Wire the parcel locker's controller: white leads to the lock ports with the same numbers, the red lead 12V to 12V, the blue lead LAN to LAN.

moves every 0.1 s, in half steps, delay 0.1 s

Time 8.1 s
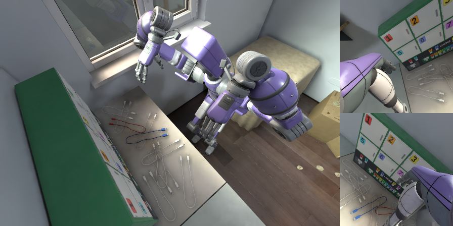C557 R474628389500600500431500428096t515488623i521606624m504606625r487607622e458628454 L532626321500600500569500572096t515512623i521394624m504394625r487393622e599631320

hold
Lm500502500
Li498500500m500519499r500511501
Li496500500m500544485r500542494
Li495500500m502555462r502563467
Lm502541456r503551448
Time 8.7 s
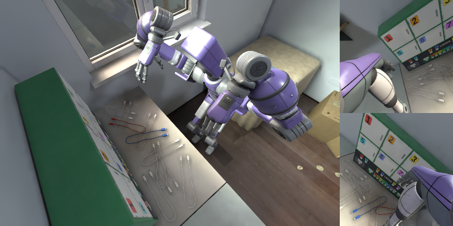C557 R474628389500600500431500428096t515488623i521606624m504606625r487607622e458628454 L532626321500600500569500572080t515512623i517394624m504439609r488437614e599631320

Li498500500m502518469r503524456
Lr501504478
Lm500501494r500501493
Li500501500m500500495r500499496
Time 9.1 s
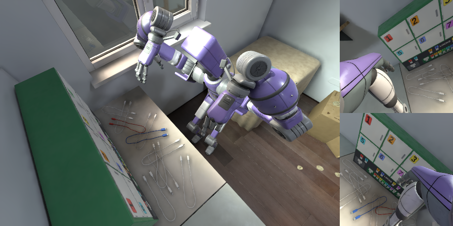C557 R474628389500600500431500428096t515488623i521606624m504606625r487607622e458628454 L532626321500600500569500572072t515512623i516395624m506457579r490461570e599631320

L495508498t500494501i500506501r500499497
L487518496501500502500t500489501i500511501
L476534488505500504500t500488501i500515501
L465550484508500507500t500487500i500514500
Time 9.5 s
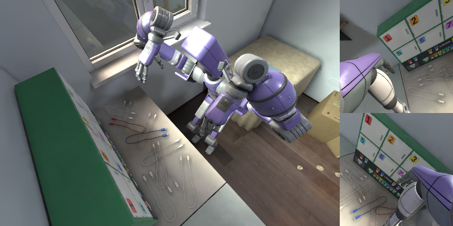C557 R474628389500600500431500428096t515488623i521606624m504606625r487607622e458628454 L530630320499600501569500572056t515502624i516406625m506456574r490460566e598633318

L453566479510502511500t500487500i500513500
L445576476514502513500t500487500i500513500
L442586474514502515500t500487500i500513500
L439588473514502515500t500489500i500512500e507552478
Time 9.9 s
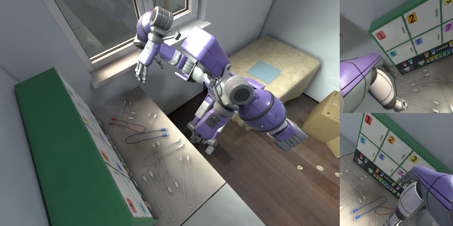C557 R474628389500600500431500428096t515488623i521606624m504606625r487607622e458628454 L518645316490599510570500571032t515487624i516424625m506456574r490460566e598644313

L439586473514502515500t500490500i500511500
L439588473514500515500t500491500i500504500
L440588474514500515500t500492500i499504500
L439590473514502515500t501491498i501512497m500500499r500500499
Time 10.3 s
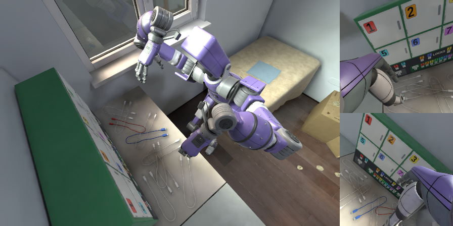C557 R474628389500600500431500428096t515488623i521606624m504606625r487607622e458628454 L505664310480596521571500571016t515475624i516432625m506457574r490460566e598655309

L439586473514502515500t500499500i500502500m500500501r500500499
L439586473515502517500t500496499i500504499m500500501e488548490
L440586474514500515500t501484496i502513496m500500498r500500498e487546491
L439588473514500515500t499500501i499497501m500499500r500500501e481548494
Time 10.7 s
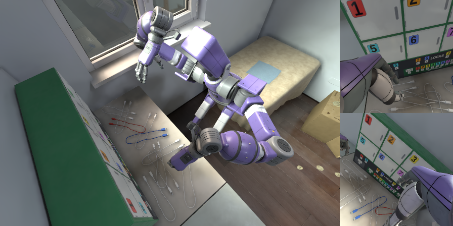C557 R474628389500600500431500428096t515488623i521606624m504606625r487607622e458627454 L493680306471591530572500569008t516471624i516438624m506457574r490460565e596663307

L439588473514502515500m500500501r500500501e475552495
L439590473514502515500m500500501e467552497
L437588474514500515500e462552499
L437588474514500515500e459552503
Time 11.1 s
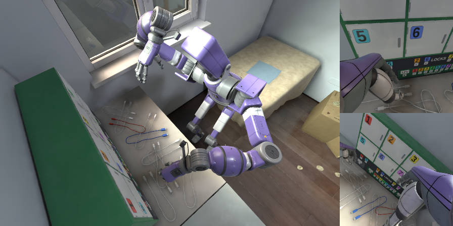C557 R474628389500600500431500428096t515488623i521606624m504606625r487607622e458627454 L478700300462583541573499569011t515471625i515435626m506456574r490460566e588676306

L437588474514500515500e452556507
L439586473514502515500e447558511
L440588474514502515500
L440588474514500515500
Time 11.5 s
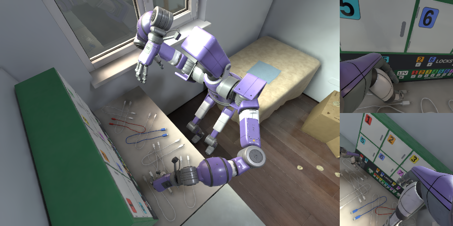C557 R474628388500600500431500428096t515488623i521606624m504606625r487607622e458628454 L465719295455573551574499567011t515472625i515435626m506456574r490460566e577688309

L446584478514500513500
L460576482510500511500
L472564489506500508500
L486548494
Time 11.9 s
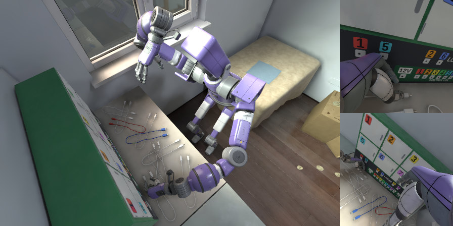C557 R474628388500600500431500428096t515488623i521606624m504606625r487607622e458628454 L456735291449565557574500567011t514472625i515435626m506456574r490460566e565700315

L494528496501498502500
hold
hold
hold
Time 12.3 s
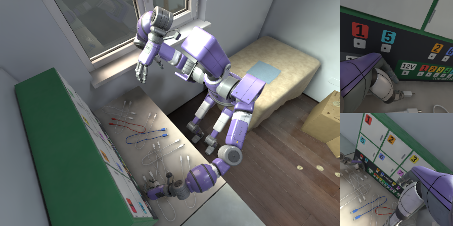C557 R474628389500600500431500428096t515488623i521606624m504606625r487607622e458628454 L455738291448564557574500567011t514472625i515435626m506456574r490460566e563702316

L500500500
L499502503
L490506512500502500500
L481510521
L473518527
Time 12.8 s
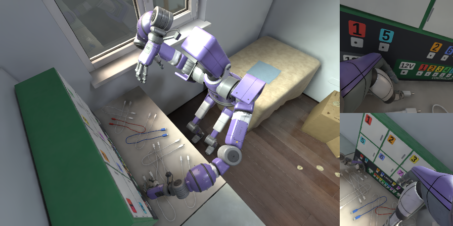C557 R474628388500600500431500428096t515488623i521606624m504606625r487607622e458628454 L454739292449564557574500567011t514472625i515435626m506456574r490460566e562702317

L472526530
L477528525
L488526513
L494522505
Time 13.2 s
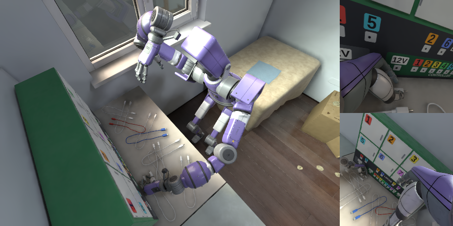C557 R474628389500600500431500428096t515488623i521606624m504606625r487607622e458628454 L449745298449564557574500567011t515472625i515435626m506456574r490460566e557705320

L498518501
hold
hold
L500500500500502500500t500498500i500501500
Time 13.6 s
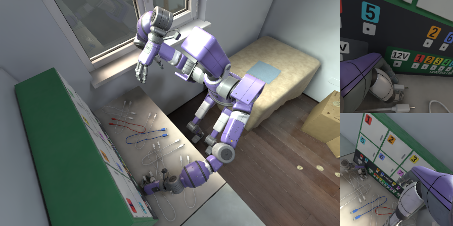C557 R474628389500600500431500428096t515488623i521606624m504606625r487607622e458628454 L449747298449564557574500567011t515472625i515435626m506456574r490460566e557706321

Lt500493500i500506500
hold
Lt500493500i500506500
Lt500494500i501506500
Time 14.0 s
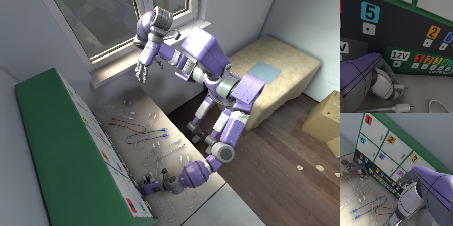C557 R474628389500600500431500428096t515488623i521606624m504606625r487607622e458628454 L449747298449564557575500566003t515466625i515440626m506456574r490460566e556706322

Lt500497499i500503499
Lt502485494i503515494m500500498r500500498
Lt503473487i505526487m500500497r500500497
Lt504466483i506532483m500500497
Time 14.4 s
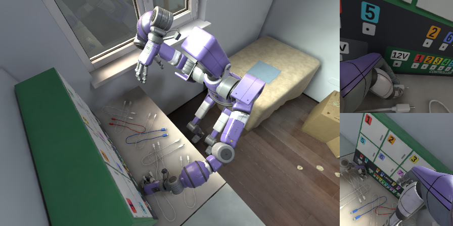C557 R474628389500600500431500428096t515488623i521606624m504606625r487607622e458628454 L449747298449564557575500566000t515464624i516442625m506456572r490460564e556706322

Lt504468484m500500497r500500497
Lm500500497r500500497
Lt505468484m500500497
Lm500500497r500500497
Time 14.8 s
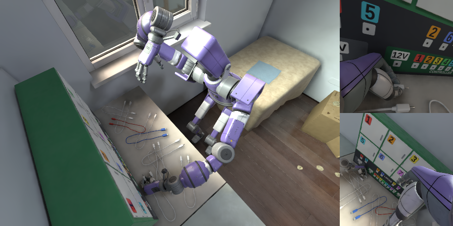C557 R474628389500600500431500428096t515488623i521606624m504606625r487607622e458628454 L449747298449564557575500566000t515463624i517442625m506456568r490460561e556706322

hold
L504494495m500500497r500499497
L511484490500498500500e515488486
L516474483500492500500m500500497r500499498
L522466482500484500500
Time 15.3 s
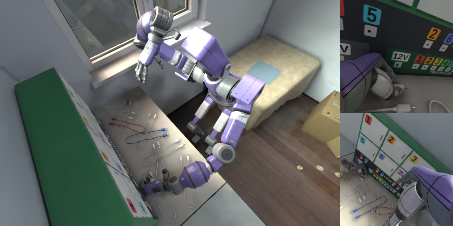C557 R474628389500600500431500428096t515488623i521606624m504606625r487607622e458628454 L450745297449564557574500567000t515463624i517442625m506456565r490459557e559704319

L529466486500476500500
L531468491500470500500m500499499r500499499
L535474498502468499500e562466471
L537476506503468501500e558486482
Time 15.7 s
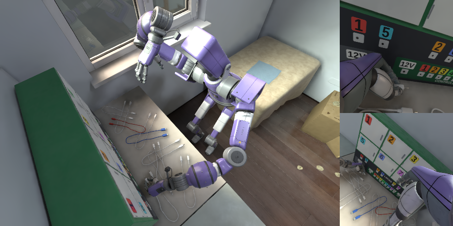C557 R474628388500600500431500428096t515488623i521606624m504606625r487607622e458628454 L455739294441565548563500578000t515463624i517442625m506456564r490458556e569699313

L537478510503468501500e555508492
L540478513500466500500e549524500
L542476512500464500500e542528503
L542478508500462500500e534524505
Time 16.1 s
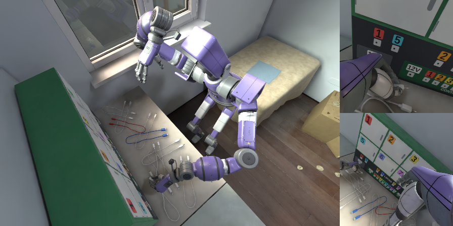C557 R474628388500600500431500428096t515488623i521606624m504606625r487607622e458628454 L464734295430565531540500592000t515463624i517442625m506455563r490457556e583701311

L540478504500462500500e525518505
L538476496500464500500t506468484e518512504
L537476488500464500500e510506502
L532478479500464500500e501504502
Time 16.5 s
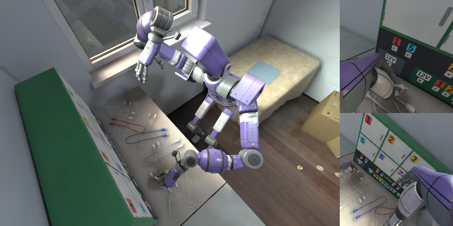C557 R474628389500600500431500428096t515488623i521606624m504606625r487607622e458627454 L472728295424564511514500599000t515463624i517442625m506455563r490457556e588704312

L528480475500464500500e492504502
L521478471500464500500e487500500
L518476469500464500500e475496499
L512474467500462500500e467494501
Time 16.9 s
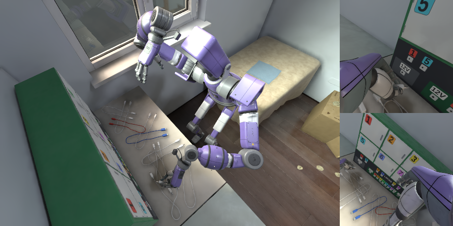C557 R474628389500600500431500428096t515488623i521606624m504606625r487607622e458628454 L478724288424564490487500599000t515463624i517442625m506455563r490457556e585704312

L503474467500464500500
L492478466500464500500
L481484467500464500500
L471492470500464500500
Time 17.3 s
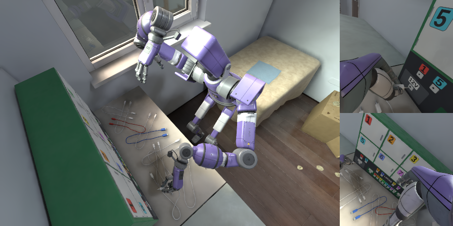C557 R474628389500600500431500428096t515488623i521606624m504606625r487607622e458627454 L479719281428564473464499593000t515463624i517442625m506455563r490457556e578703313

L466500472499464498500
L468506476499470498500
L469508480500476500500e438488520
L475508481500482500500
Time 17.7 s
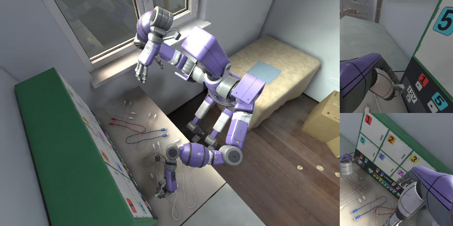C557 R474628389500600500431500428096t515488623i521606624m504606625r487607622e458628454 L472719274438564455441499581000t515463624i517442625m506455563r490457556e559702318

L479506486500490500500
L489504492
hold
hold
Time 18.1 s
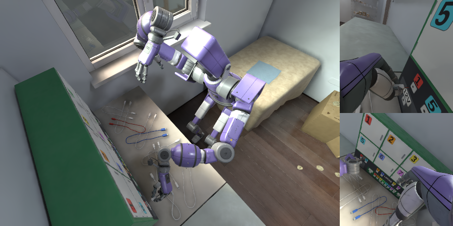C557 R474628389500600500431500428096t515488623i521606624m504606625r487607622e458628454 L469720271441564451436499577000t515463624i517442625m506455563r490457556e554701320

Lt507468484i506531483
L497500499
L489500496500498500500
L486498494
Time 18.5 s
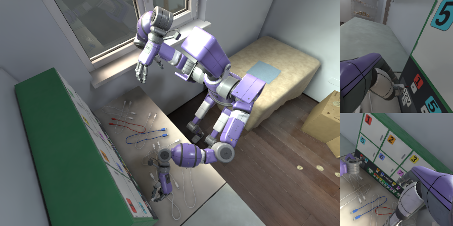C557 R474628389500600500431500428096t515488623i521606624m504606625r487607622e458628454 L469720271441564451436499577000t518463624i516442625m506455563r490457556e554701320

L488498495498498501500t501468485
L493498495
L495502496
L497502495
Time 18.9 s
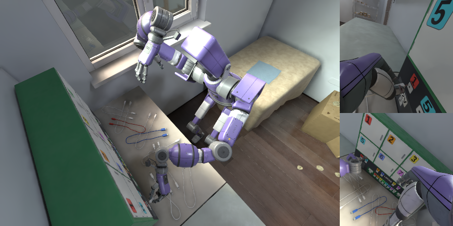C557 R474628389500600500431500428096t515488623i521606624m504606625r487607622e458628454 L466720270441564450435500576000t520463624i516442625m506455563r490457556e551700322

L497504495t499469484
L495502496
L494500496
L493500495
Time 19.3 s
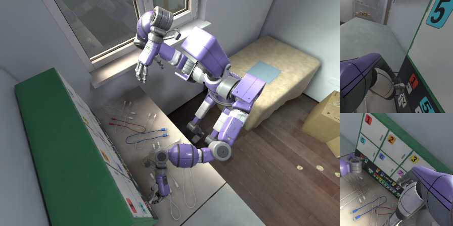C557 R474628389500600500431500428096t515488623i521606624m504606625r487607622e458628454 L466720269442564450435500576000t519463624i516442625m506455563r490457556e550700322

Lt499469485
hold
hold
L498500501
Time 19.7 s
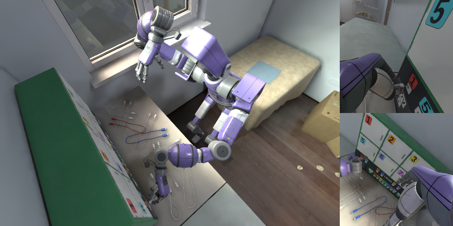C557 R474628389500600500431500428096t515488623i521606624m504606625r487607622e458628454 L466720269442564450435500576000t518462624i516442625m506455563r490457556e550700322

L503500505
L507502505
L510502506
L507500505
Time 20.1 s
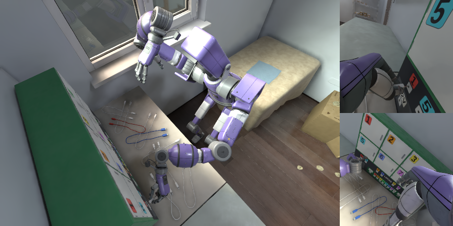C557 R474628388500600500431500428096t515488623i521606624m504606625r487607622e458628454 L466720270441564450435500576000t517463624i516442625m506455563r490457556e552700321

hold
hold
hold
L500498500498504496500t500469485i507532483
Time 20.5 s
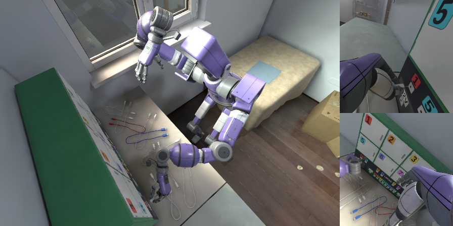C557 R474628389500600500431500428096t515488623i521606624m504606625r487607622e458628454 L467720270441564450435500576000t517463624i516442625m506455563r490457556e552701321

L500496500496506493500
L500496500496508493500
L498498501496508493500
L497498499
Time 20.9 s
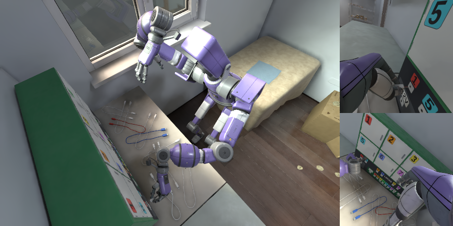C557 R474628389500600500431500428096t515488623i521606624m504606625r487607622e458628454 L467720270442566451439505579000t514463624i516442625m506455563r490457556e553700321

L494498496
L495500496
L497502495
L497504495
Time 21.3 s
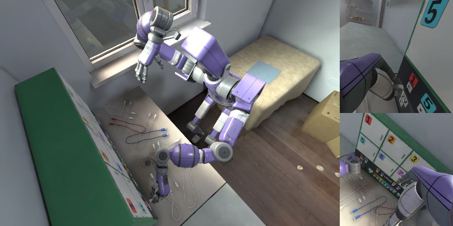C557 R474628389500600500431500428096t515488623i521606624m504606625r487607622e458628454 L466720270442566452439505579000t513463624i516442625m506455563r490457556e552700321

L495504496
L496502497
L496498497
Lt507469485
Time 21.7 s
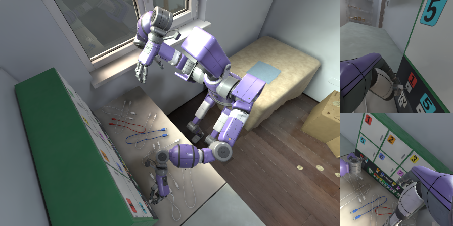C557 R474628389500600500431500428096t515488623i521606624m504606625r487607622e458628454 L465720269442566452439505579000t512462624i516442625m506455563r490457556e552700321

hold
hold
L504500503
L508500507
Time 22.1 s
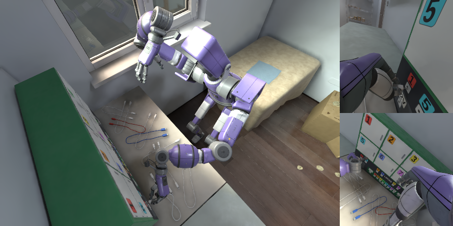C557 R474628389500600500431500428096t515488623i521606624m504606625r487607622e458628454 L465720269442566452439505579000t512463624i516442625m506455563r490457556e551700321

L511500508e512498492
L511500508
L506500504
Lt508469485
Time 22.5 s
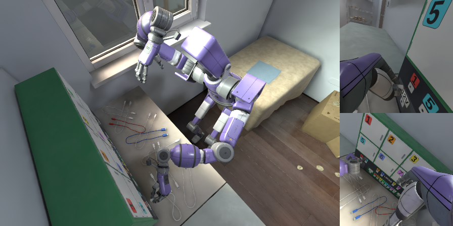C557 R474628389500600500431500428096t515488623i521606624m504606625r487607622e458628454 L467720271442566452439505579000t512463624i516442625m506455563r490457556e554700320

hold
hold
hold
hold
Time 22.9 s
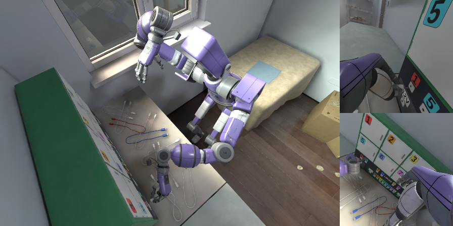C557 R474628389500600500431500428096t515488623i521606624m504606625r487607622e458628454 L467720270442566452439505579000t514463624i516442625m506455563r490457556e554700320

hold
hold
L501498502504496503500
L499496503505492506500
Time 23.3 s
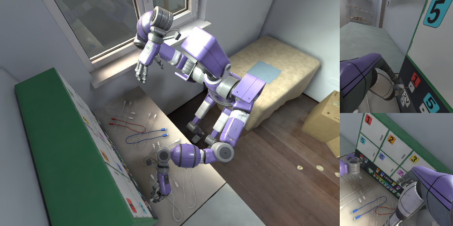C557 R474628389500600500431500428096t515488623i521606624m504606625r487607622e458628454 L467720271442566452439504579000t515463624i516442625m506455563r490457556e553700320

L497494504506490508500
L497494504506490508500
L497496499
L496500497501498502500
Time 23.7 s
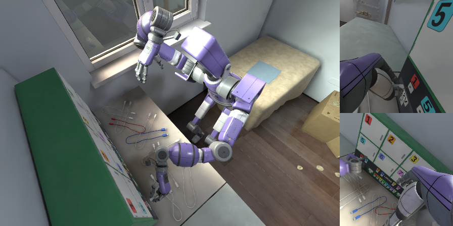C557 R474628389500600500431500428096t515488623i521606624m504606625r487607622e458628454 L467719271442565451434498575000t515463624i516442625m506455563r490457556e551700321

L495500496
L495502496
L497502495
L497504495
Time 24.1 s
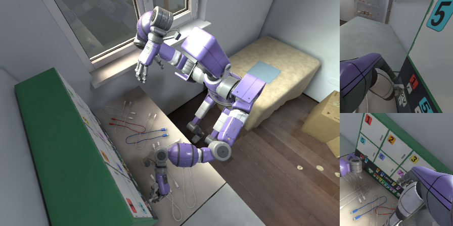C557 R474628389500600500431500428096t515488623i521606624m504606625r487607622e458628454 L466719270442565450434498575000t515463624i516442625m506455563r490457556e550699322

L495500496
hold
L497498499
hold
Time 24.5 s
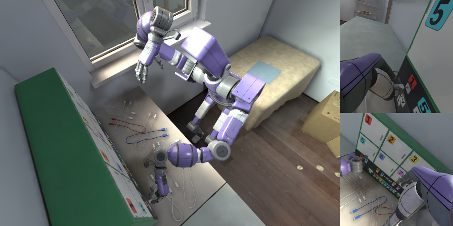C557 R474628389500600500431500428096t515488623i521606624m504606625r487607622e458628454 L465719269442565450434498575000t515463624i516442625m506455563r490457556e549699322

hold
L496500497
L495500496
hold
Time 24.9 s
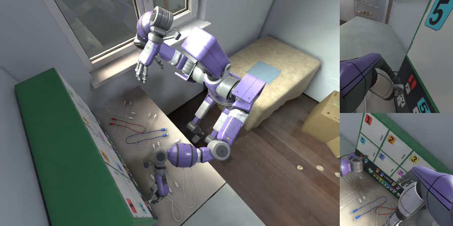C557 R474628389500600500431500428096t515488623i521606624m504606625r487607622e458628454 L465719269442565450434498575000t514463624i516442625m506455563r490457556e549699322

hold
hold
L501502502
L508502507
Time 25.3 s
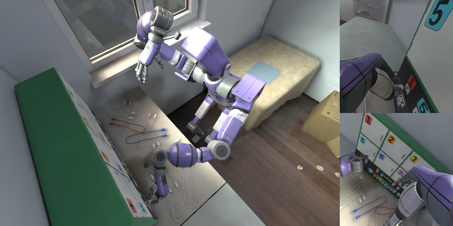C557 R474628389500600500431500428096t515488623i521606624m504606625r487607622e458628454 L465719269442565450434498575000t514463624i516442625m506455563r490457556e549699322

L512502510
L513500509
hold
L504500503
